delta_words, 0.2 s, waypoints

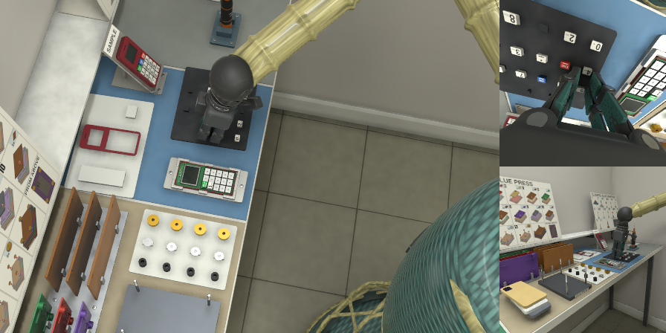R -12 1412 730, -17 98 3, -16 1 -99, 20. Base. Camera 2245, 5 91 41, 100 -5 0

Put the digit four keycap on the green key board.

R close 13 B500500500
